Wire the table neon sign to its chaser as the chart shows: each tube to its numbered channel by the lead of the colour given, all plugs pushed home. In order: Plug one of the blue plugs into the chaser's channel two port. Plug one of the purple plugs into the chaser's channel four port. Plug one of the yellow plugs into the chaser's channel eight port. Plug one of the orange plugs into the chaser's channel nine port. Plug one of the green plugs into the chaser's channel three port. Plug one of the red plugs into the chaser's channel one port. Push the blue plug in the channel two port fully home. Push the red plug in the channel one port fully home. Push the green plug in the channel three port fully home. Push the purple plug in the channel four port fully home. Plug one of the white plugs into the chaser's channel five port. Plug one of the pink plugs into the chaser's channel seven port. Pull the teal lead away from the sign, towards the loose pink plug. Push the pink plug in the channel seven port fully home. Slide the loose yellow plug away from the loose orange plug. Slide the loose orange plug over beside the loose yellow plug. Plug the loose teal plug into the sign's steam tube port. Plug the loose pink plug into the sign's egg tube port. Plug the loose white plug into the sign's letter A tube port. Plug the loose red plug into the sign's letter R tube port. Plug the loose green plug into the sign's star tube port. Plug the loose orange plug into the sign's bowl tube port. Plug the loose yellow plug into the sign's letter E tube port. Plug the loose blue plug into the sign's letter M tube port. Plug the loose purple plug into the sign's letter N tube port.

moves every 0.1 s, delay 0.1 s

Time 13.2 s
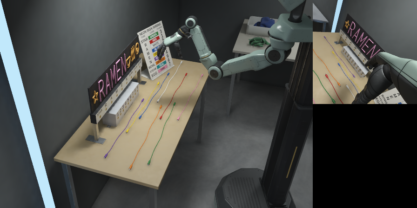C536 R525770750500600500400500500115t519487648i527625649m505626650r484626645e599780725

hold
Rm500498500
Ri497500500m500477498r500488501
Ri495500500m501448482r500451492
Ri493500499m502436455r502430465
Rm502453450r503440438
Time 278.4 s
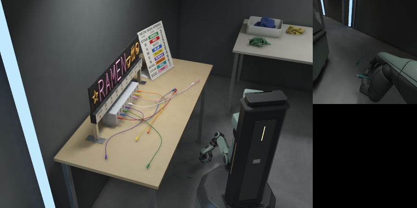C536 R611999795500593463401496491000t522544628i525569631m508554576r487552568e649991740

R513457519506514504500
R513455518505512504500
R514454517505511504500
R514453516505511505500
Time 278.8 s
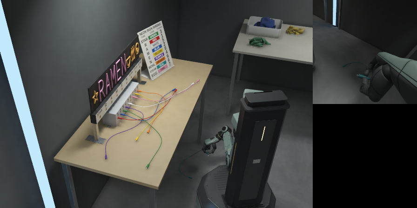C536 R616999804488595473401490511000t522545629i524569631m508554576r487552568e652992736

R514453516506511505500
R514453516506510505500
R514453516505510505500
R514452516505511504500
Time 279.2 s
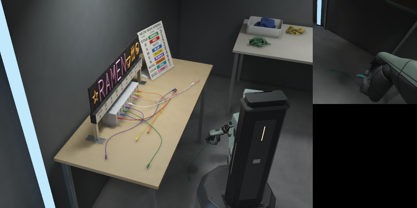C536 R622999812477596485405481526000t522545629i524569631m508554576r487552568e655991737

R514452516506511504500
R514453516506510505500
R513453515505510505500
R512452514505510505500
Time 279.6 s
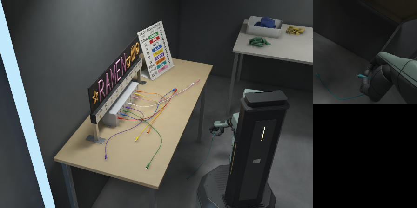C536 R627992819469595498412472538000t522545629i524569631m508554576r487552568e659990741

R511451510506508505500
R509450507506507504500
R508449504505506504500
R506450501505504504500
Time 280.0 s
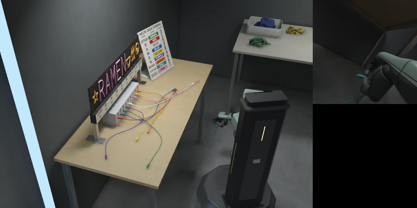C536 R632970824463592511420463547000t522545629i524569631m508554576r487552568e663987748

R506450500505503504500
R506449499505504504500
R506449499505504504500
R505450500505504504500
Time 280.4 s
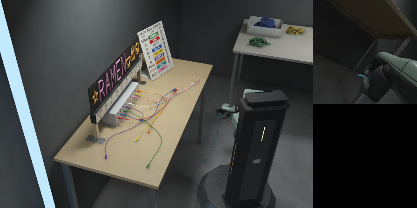C536 R634947825459589520425454548000t522545629i524569631m508554576r487552568e668981757

R505450500505504504500
R506449499505503504500
R506449499505503504500t501509495i502491496
R505450500505504504500t501508495i502492496
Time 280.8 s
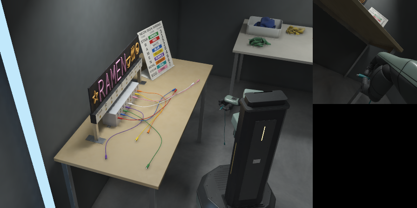C536 R637924825455585529431447549000t522545629i524569631m508554576r487552568e675972769

R505449500505504505500t500507496i501493497
R505450500505504504500t500506497i500494497
R505455500504503504500t500505497i500495497
R504462500504503503500t500506497i501494497
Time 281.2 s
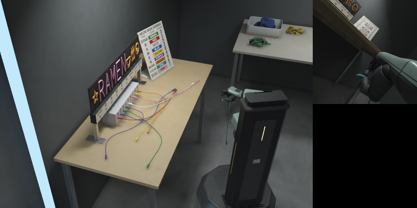C536 R639901825453579538437439549000t522545629i524569631m508554576r487552568e683959780

R503473500503502502500t500505497i501495497
R502484499502501502500i501496498
R501493500
hold
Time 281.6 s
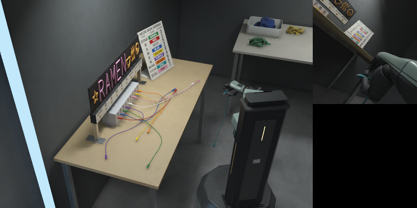C536 R640888825451576543441435548000t522545628i524569631m508554576r487552568e688950785

R499499500
hold
hold
hold
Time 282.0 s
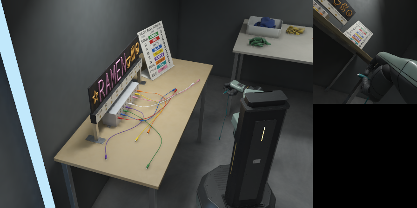C536 R640888825451575543442434548000t522545628i525569631m508554576r487552568e688950785

hold
hold
hold
hold
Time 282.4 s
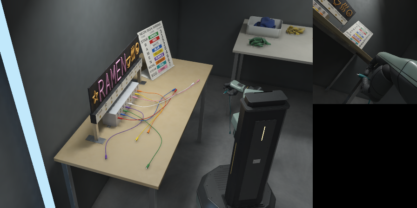C536 R640888825451575543442434548000t522545628i525569631m508554576r487552568e688950785

hold
hold
hold
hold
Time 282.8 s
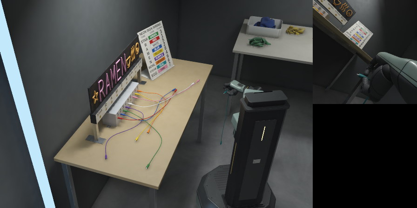C536 R640888825451575543442434548000t522545628i525569631m508554576r487552568e688950785

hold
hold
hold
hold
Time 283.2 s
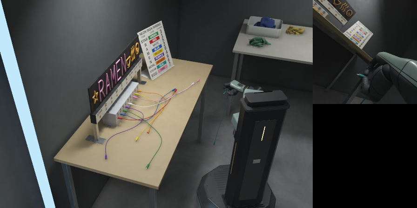C536 R640888825451575543442434548000t522545628i525569631m508554576r487552568e688950785

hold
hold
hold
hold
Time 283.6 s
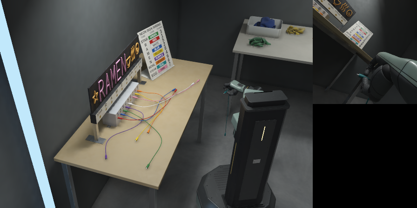C536 R640888825451575543442434548000t522545628i525569631m508554576r487552568e688950785

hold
R500499500
R500497500e500496500
R500493500e500493499
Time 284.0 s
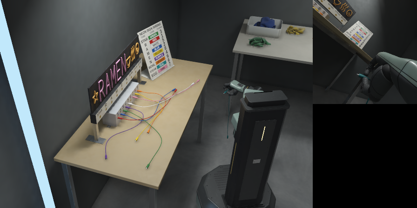C536 R640888825451575543442434548000t522545628i525569631m508554576r487552568e688950785

R500489500e500490499
R500487500e500487500
R500484500e500484500
R500481500e500481500
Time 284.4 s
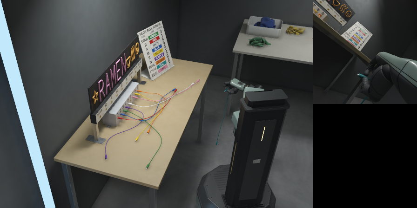C536 R640883825451575543442434548000t522545628i525569631m508554576r487552568e688945785

R500478499e500478501
R500476500e501476502
R500476500e501476502
R500477500e500477501
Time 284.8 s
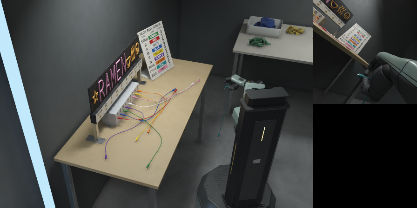C536 R640873825451575543442434548000t522545628i525569631m508554576r487552568e688936785

R500478500e500478500
R500478500e500478500
R500479500e500479500
R500479500e500480500
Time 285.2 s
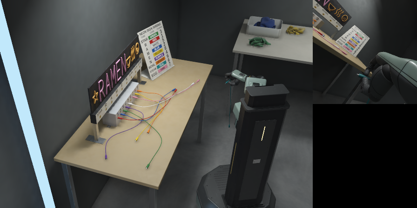C536 R640863825451576543441434548000t522545628i525569631m508554576r487552568e688925786

R500481500e500481499
R500480499e500480500
R500480499e500480500
R500479500e500479500
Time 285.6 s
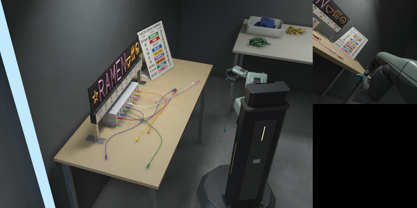C536 R640854825451575543442434548000t522545628i525569631m508554576r487552568e688917786

R500480500e499480500
R500481500e499481500
R500481500e499481500
R500479500e500479501
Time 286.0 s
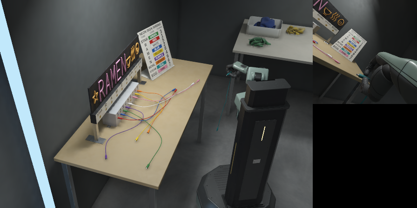C536 R640845825451576543442434548000t522545628i525569631m508554576r487552568e688908786

R500481500e500481500
R500482500e499482500
R500481500e499481500
R500480500e499480500
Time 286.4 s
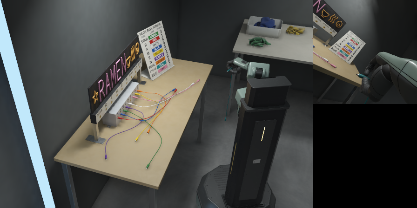C536 R641837825451576543442434548000t522545628i525569631m508554576r487552568e688899786

R500479500e500479500
R500479500e500480500
R500480500e499480500
R500480499e500480500
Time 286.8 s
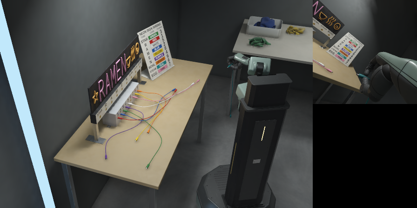C536 R641828825451575543442434548000t522545628i525569631m508554576r487552568e688890786

R499480499e500480500
R500479500e500480501
R500481500e500480500
R500481500e500481500
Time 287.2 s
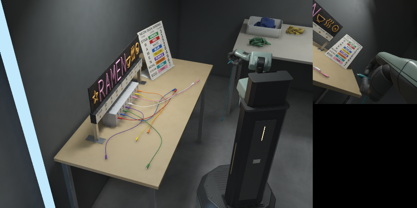C536 R640819825451575543442434548000t522545628i525569631m508554576r487552568e688881786

R500481500e499481500
R500481500e499481500
R500481500e499481500
R500480500e500480500
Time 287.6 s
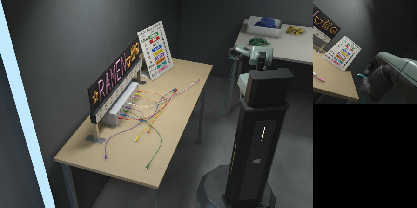C536 R640810825451576543442434548000t522545628i525569631m508554576r487552568e688873786

R500479500e500479500
R500479500e500479500
R500479500e500479500
R500480500e500480500
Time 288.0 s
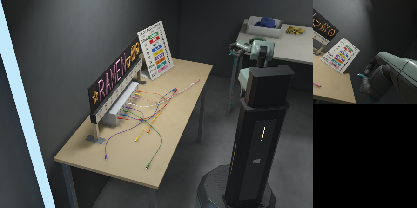C536 R640801825451576543442434548000t522545628i525569631m508554576r487552568e688863786

R500481500e500481500
R500482499e499482500
R500483499e499483499
R500486500e498486497
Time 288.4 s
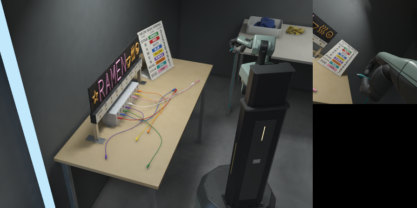C536 R641793825451576543442434548000t522545628i525569631m508554576r487552568e688855786

R500490500e498490497
R499493500e499493499
hold
hold
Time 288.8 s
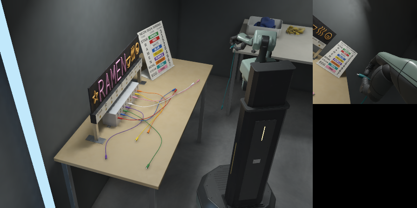C536 R640788825451575543442434548000t522545628i525569631m508554576r487552568e688850784

hold
hold
hold
R500498500
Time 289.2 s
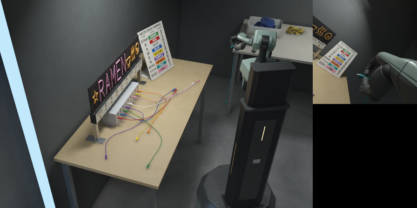C536 R640788825451575543442434548000t522545628i525569631m508554576r487552568e688850785

R500495500e500495500
R500492500e500492500
R500489500e500489500
R500486500e500486500
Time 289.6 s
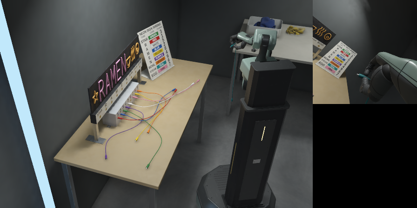C536 R640786825451575543442434548000t522545628i525569631m508554576r487552568e688848785

R500482500e500482500
R500479499e500479500
R500476499e501477501
R500474500e501474503
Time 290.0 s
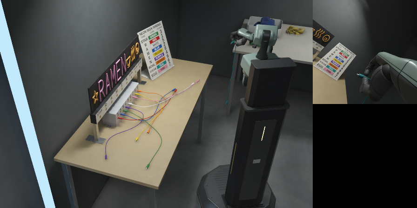C536 R640778825451575543442434548000t522545628i525569631m508554576r487552568e688840785

R500476500e501476503
R500479500e500479501
R500480500e500481500
R500480500e500480500
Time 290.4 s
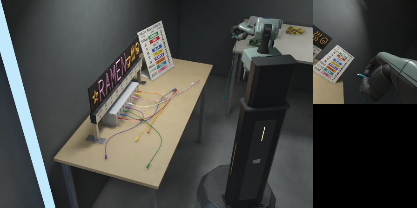C536 R640768825451576543441434548000t522545628i525569631m508554576r487552568e688830786

R500481500e499481500
R500481500e500481500
R500481500e500481500
R500481500e500481500
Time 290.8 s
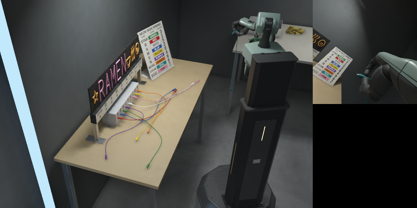C536 R640759825451576543442434548000t522545628i525569631m508554576r487552568e688821786

R500481499e500481500
R500481499e500481500
R500481500e499481500
R500481500e499481500
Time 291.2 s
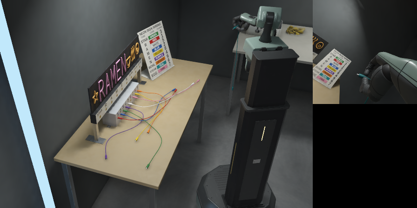C536 R641751825451576543442434548000t522545628i525569631m508554576r487552568e688813786

R499481500e499481500
R499481500e499481500
R500481500e500481500
R500481500e500481500
